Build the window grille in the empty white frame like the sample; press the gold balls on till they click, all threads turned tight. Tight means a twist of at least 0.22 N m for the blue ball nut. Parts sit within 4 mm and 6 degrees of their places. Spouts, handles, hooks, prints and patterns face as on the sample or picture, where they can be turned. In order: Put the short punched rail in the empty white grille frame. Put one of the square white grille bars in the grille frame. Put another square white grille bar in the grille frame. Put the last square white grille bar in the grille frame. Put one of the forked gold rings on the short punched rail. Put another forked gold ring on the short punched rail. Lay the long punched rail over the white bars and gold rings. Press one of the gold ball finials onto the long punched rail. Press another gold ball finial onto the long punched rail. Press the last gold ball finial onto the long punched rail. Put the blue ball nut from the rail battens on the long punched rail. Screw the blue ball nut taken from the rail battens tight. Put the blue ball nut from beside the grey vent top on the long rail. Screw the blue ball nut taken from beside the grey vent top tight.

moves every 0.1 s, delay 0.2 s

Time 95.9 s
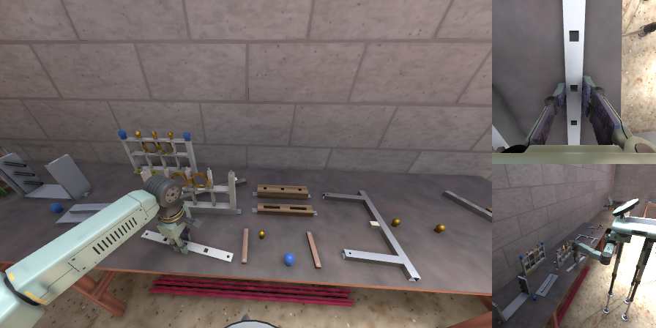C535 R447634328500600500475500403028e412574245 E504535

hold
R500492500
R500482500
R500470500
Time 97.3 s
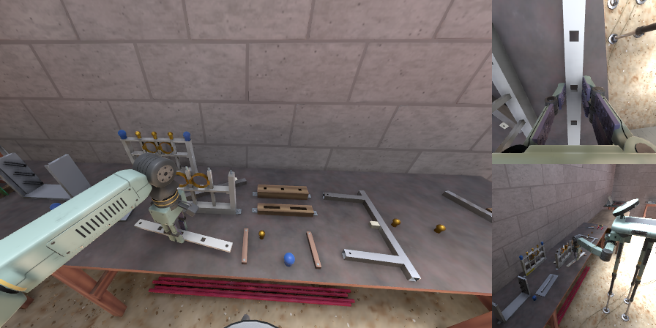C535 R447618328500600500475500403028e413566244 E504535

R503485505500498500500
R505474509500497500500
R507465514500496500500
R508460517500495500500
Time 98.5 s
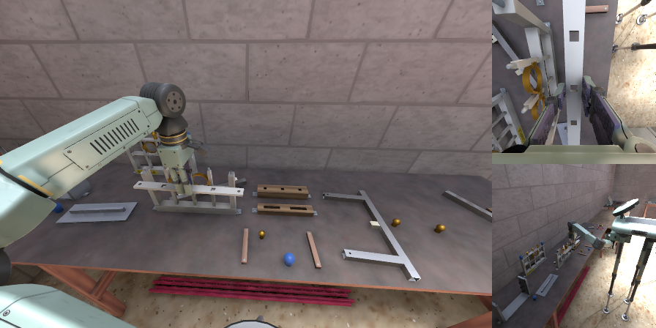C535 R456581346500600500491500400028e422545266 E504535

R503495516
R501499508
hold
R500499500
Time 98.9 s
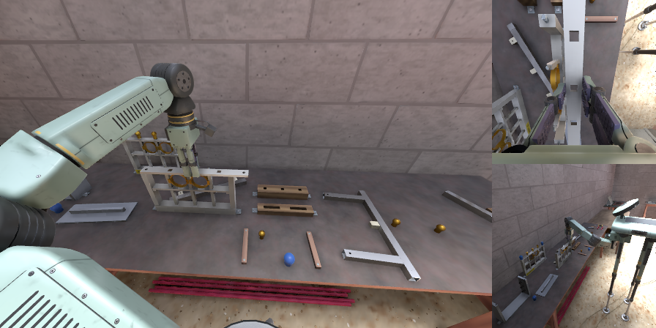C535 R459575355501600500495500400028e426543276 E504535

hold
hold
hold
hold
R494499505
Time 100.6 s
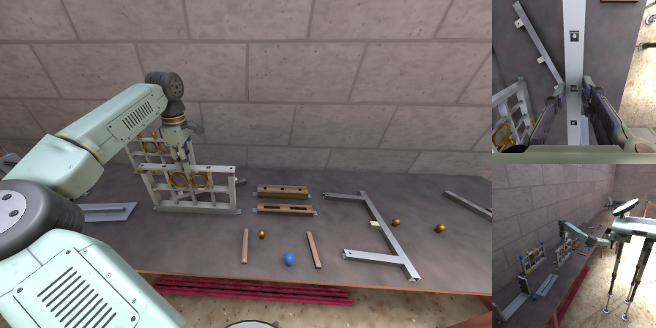C535 R447580367500600500495500400028e428546283 E504535

R501504500
R500502500
hold
hold
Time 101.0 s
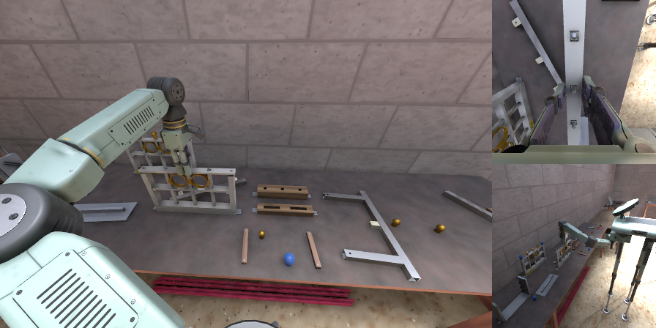C535 R448583367500600500495500400028e427548283 E504535

hold
R500500500
R500502500500500500514
R500502500
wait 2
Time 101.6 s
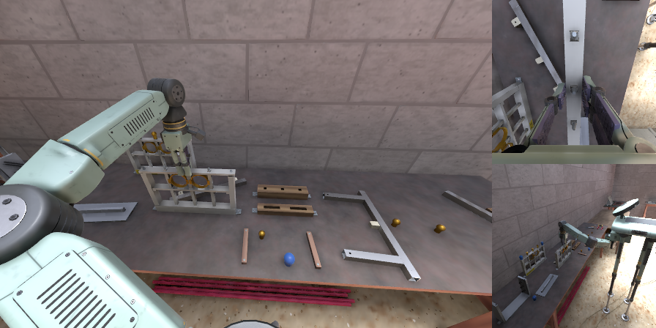C535 R447584367500600500495500400028e427548283 E504535

hold
hold
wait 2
R500491500
R501481500500501500507
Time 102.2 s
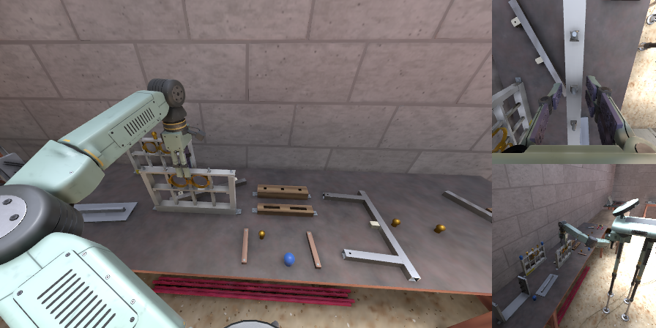C535 R447584367500600500495500400042e427548283 E504535

R509474499501504500500
R519474497502508500500
R534483496504514500500
R547494495506519500500
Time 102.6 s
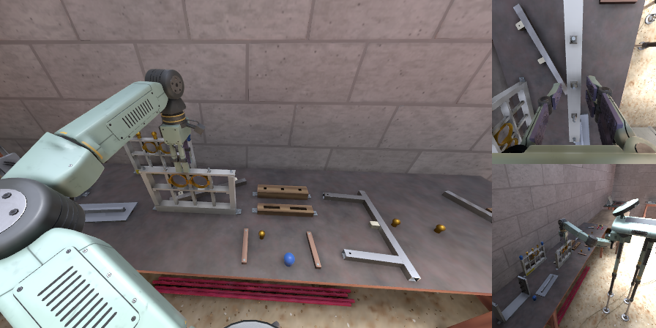C535 R449577367500600501493501400045e428545284 E504535

R553500495507522500500
R553501494506523500500
R554502494506523500500
R554504494507523500500
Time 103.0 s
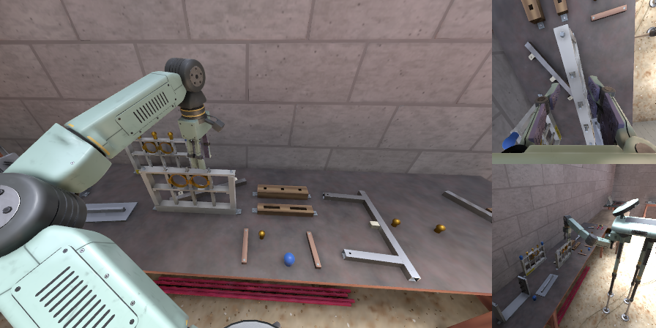C535 R464573365500600508471507405049e429544284 E504535

R554506494507523500500e506503512
R553508494506523500500
R554510494506523500500
R554511494507523500500
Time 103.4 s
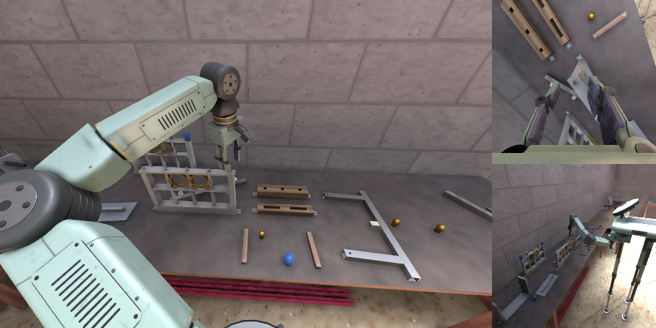C535 R488574363503598517440516421049e431545289 E504535

R552513494507523500500
R552514494507523500500
R552515494506523500500
R551516494506523500500
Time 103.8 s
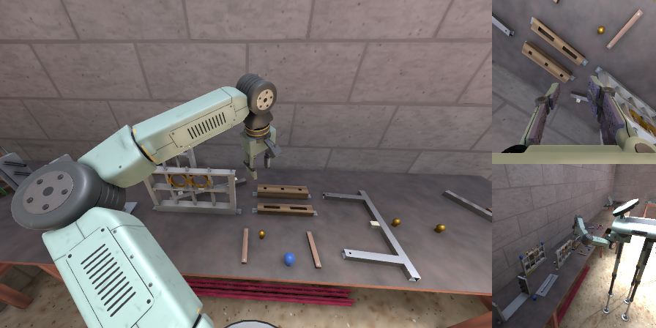C535 R514579360510596525415522452049e436548297 E504535

R552516494507523500500
R551515494507523499500
R552516494507523500500
R551515494507522500500
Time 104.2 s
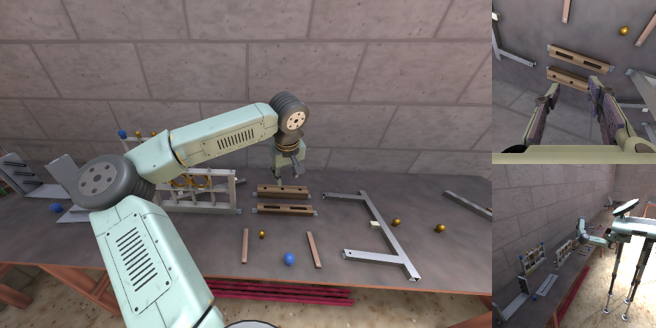C535 R536586358519594530404524486049e443551308 E504535

R552515494507523500500
R552516494507523500500
R552516494506523500500
R552516493506523500500
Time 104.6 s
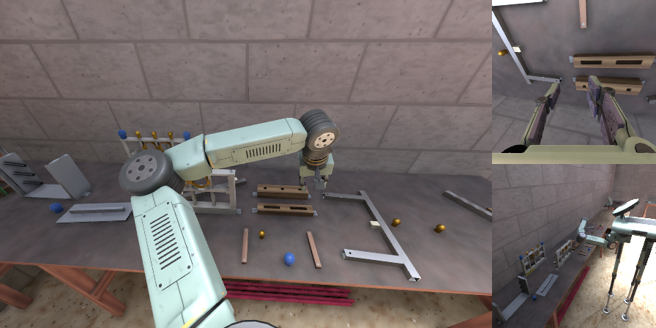C535 R556591355528591531404523518049e455555319 E504535

R551515494507522500500
R552515494507522500500
R551515494507522500500
R551516494507523500500
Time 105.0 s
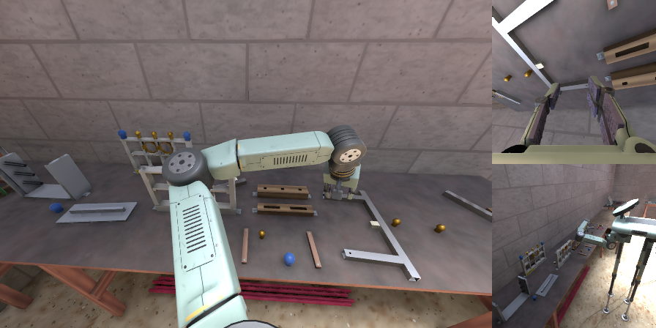C535 R582599352538588527419518555049e470559328 E504535

R552516495507523500500
R552515495507523499500
R551515494507523499500
R550516495507522500500
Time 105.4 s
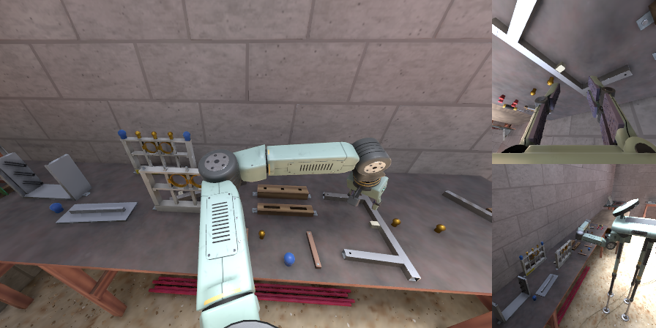C535 R605606349546586521442511581049e487564334 E504535

R546519497506518500500
R541522498505514500500
R528520501503508500500
R515515503501503499500
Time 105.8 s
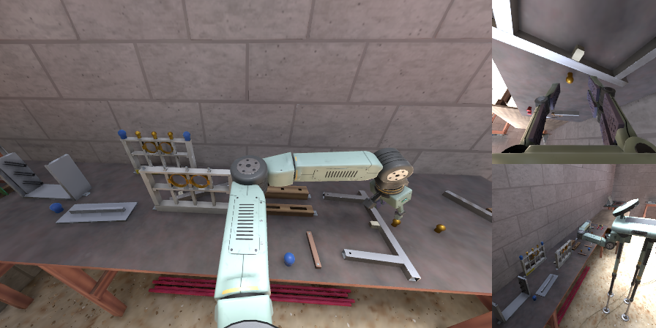C535 R626613347552585514471502596049e505570336 E504535

R506509503
hold
hold
hold
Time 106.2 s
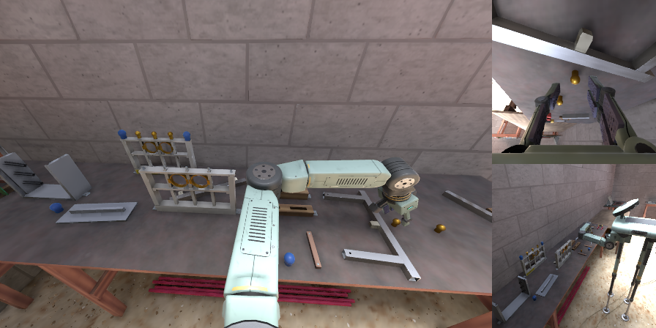C535 R635620347553584511479500598049e512575336 E504535

hold
R505507502500500500489
R510514503
R513520504
R514520504500500500488
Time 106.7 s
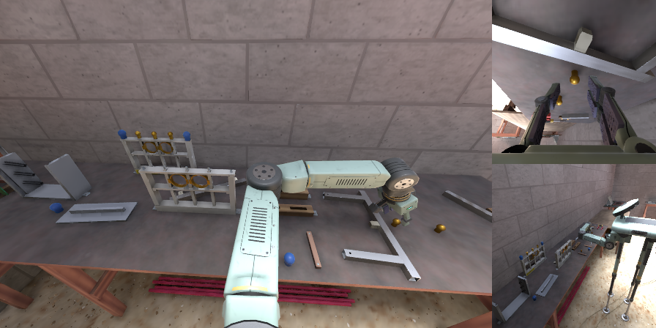C535 R636621348553584512479500598047e513575336 E504535

R512517503
R508513502
R505508501
hold
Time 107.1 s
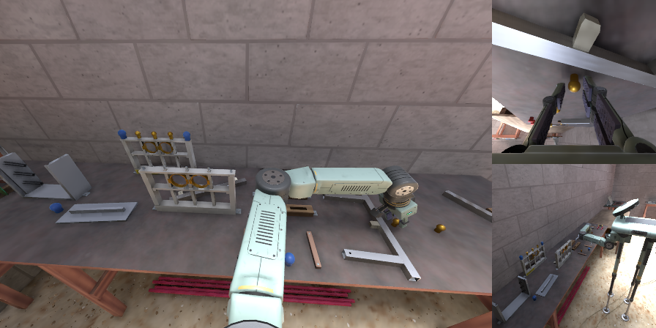C535 R641629349553584511479500598030e519579335 E504535

hold
R499499500500500500471
hold
R500500500
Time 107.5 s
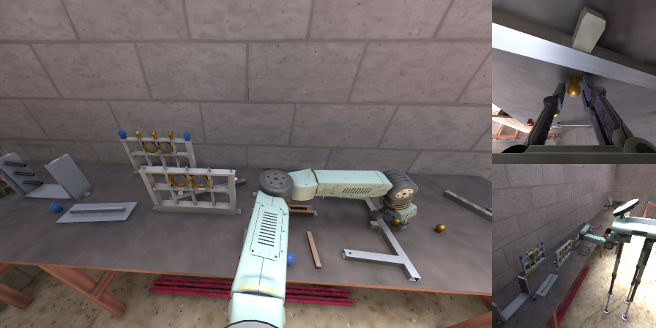C535 R643632349553584511479500598030e520580335 E504535

hold
hold
hold
hold
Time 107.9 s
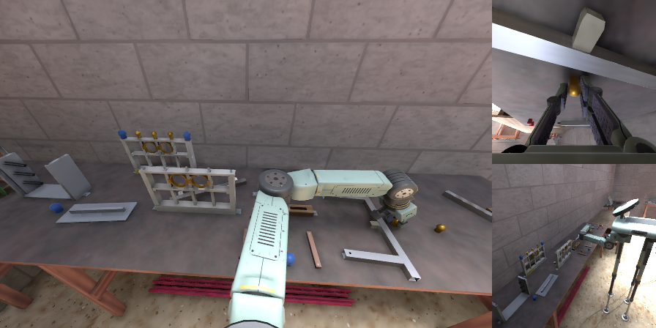C535 R643631349553584511479500598021e520580335 E504535

hold
R500492500
R500482500
R500472500
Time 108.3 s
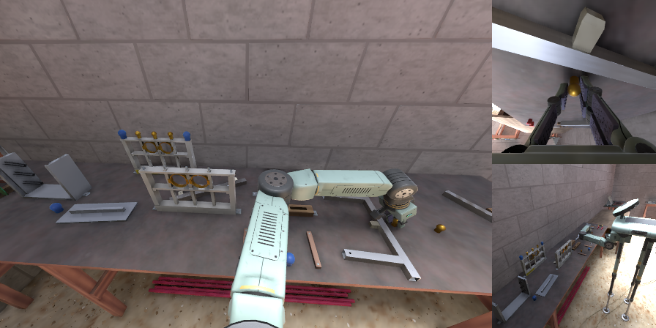C535 R643632349553584511479500598020e520580335 E504535

R500467500
R500471500
R500480500
R500490500
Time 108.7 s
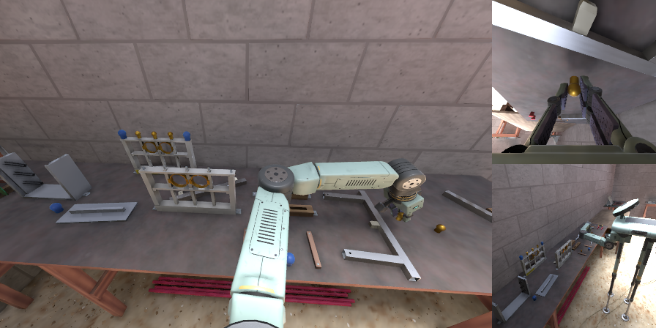C535 R643621350553584511479500598020e520575335 E504535

hold
hold
hold
R492497501500497500500
R482494502500495500500
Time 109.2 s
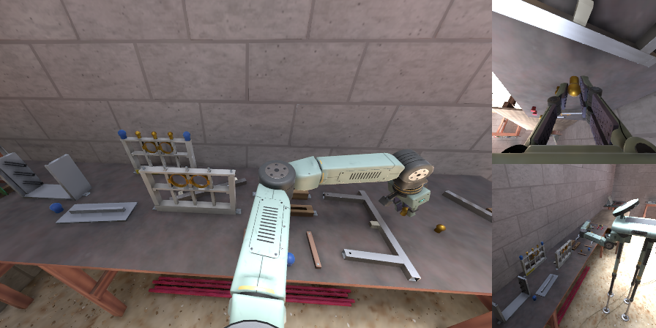C535 R642615349553584511479500598020e520572334 E504535

R469489503500492500500
R459486504499489500500e463490503
R453485505499487500500e459487501
R449484505500486501500e457484498
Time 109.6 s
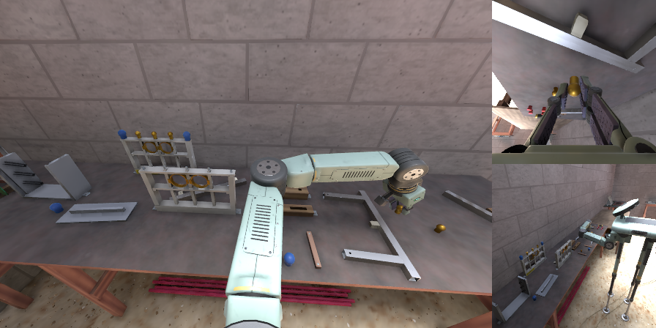C535 R635613350552584515472500596020e513569335 E504535

R449483505500487501500e459486496
R449483506499486501500e456485493
R448483506499486500500e459486491
R449484505499486501500
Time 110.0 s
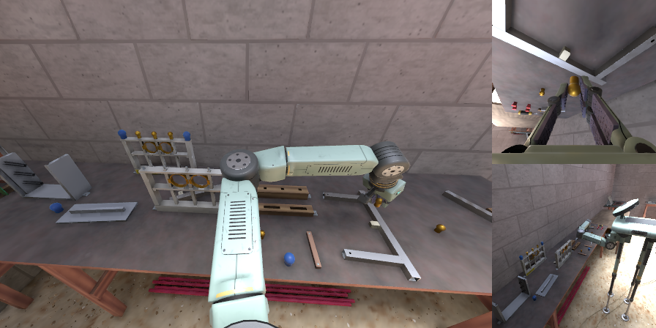C535 R614606352548584525453500588020e494564335 E504535

R449483505500486501500
R449483505500486501500
R449483505499486500500
R449483505499487500500
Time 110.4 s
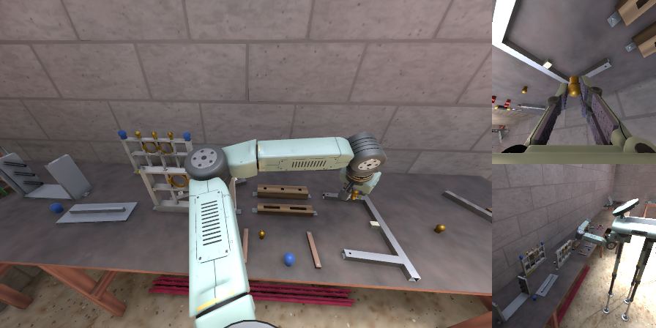C535 R591599354542584535436500577020e476558330 E504535

R448483506499486501500
R449483505499486501500
R449483505500486500500
R448483505500486500500
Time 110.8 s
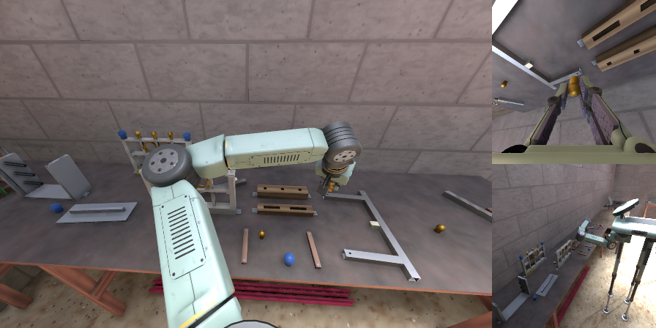C535 R572592356535584541423501564020e459553321 E504535

R448483506499486501500
R448483505499486501500
R449483505500486500500e475499474
R449483505500486500500
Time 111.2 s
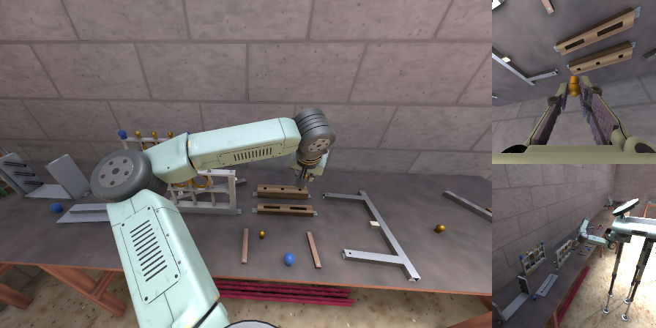C535 R547584358525584548410501544020e445550309 E504535

R448483506499486500500
R448483506499486500500
R449485505500486501500
R447486505500485501500
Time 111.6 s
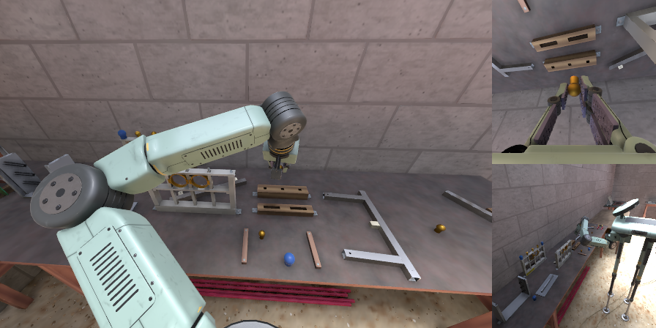C535 R524576360515584551403502525020e434550297 E504535

R448488505500486500500
R448489505500486500500
R446492505500485501500
R447494505500486501500
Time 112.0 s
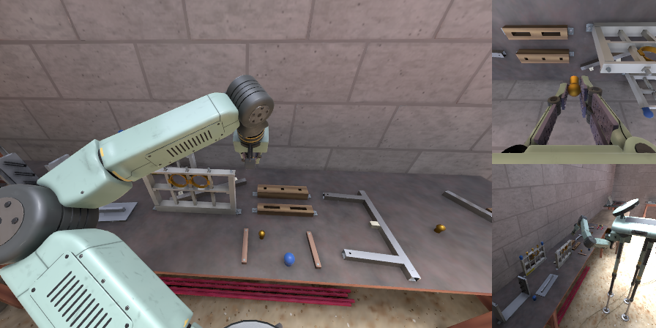C535 R502570362504585553400502504020e427550285 E504535

R447496505500486500500
R446498505500486500500
R447499505499486500500
R447500505499486501500
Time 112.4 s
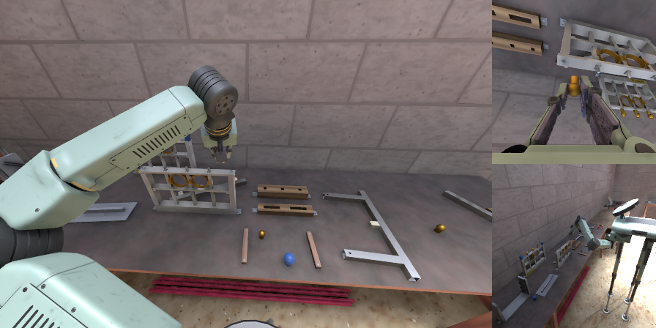C535 R481568364493585553401501485020e422551275 E504535

R450503504500487501500
R457507503501489501500
R473511502500493500500
R488514501500497500500
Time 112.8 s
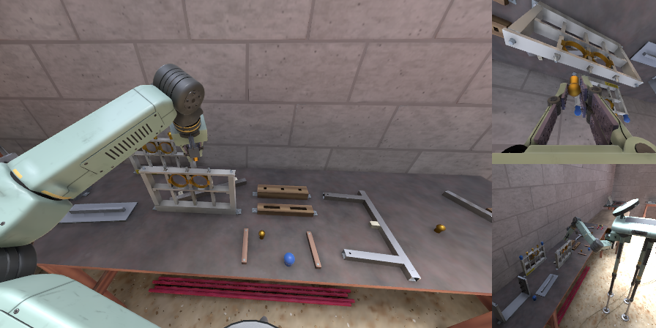C535 R456568366482585549407501463020e420552268 E504535

R497510501
R500503500
hold
hold
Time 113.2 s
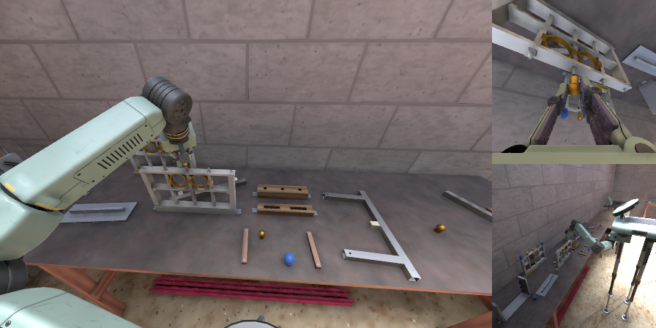C535 R448573366479585548410501457020e418554265 E504535

hold
hold
R500500500500499500500
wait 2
R500504500
R500507500500501500500
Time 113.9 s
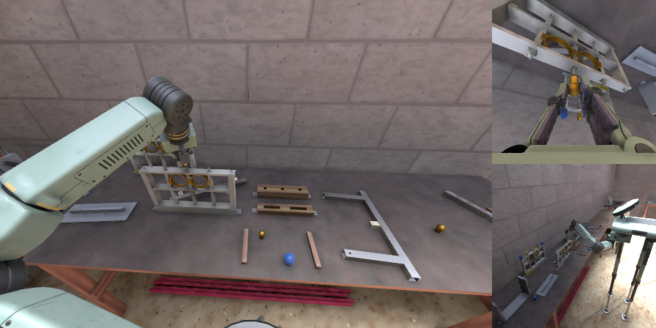C535 R448573366478585548410501457020e418554265 E504535

R500508500
R500508500
R500507500
R500506500
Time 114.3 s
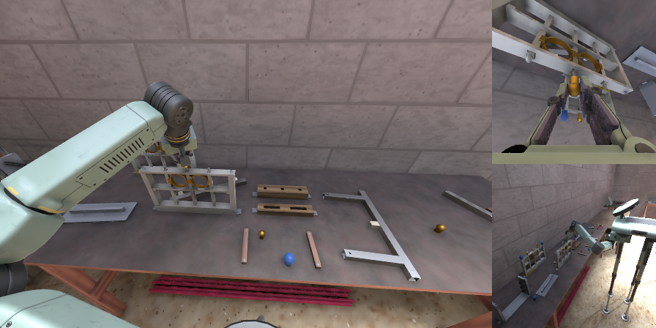C535 R448575366478585548410501457020e418556265 E504535

R500504500
hold
hold
hold
